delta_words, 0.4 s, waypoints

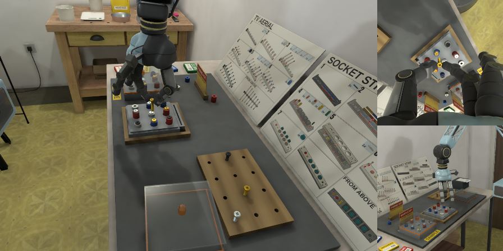R -75 344 561, -4 100 2, -90 -5 44, 9, tips 0 -19 175, 30 97 176, 0 14 177, -30 101 174. Camera 483, 5 61 79, 100 -7 0

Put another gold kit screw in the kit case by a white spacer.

R left 64 down 6 away 68 ccw 1 close 9t500506498i500499500m500491496r500500500
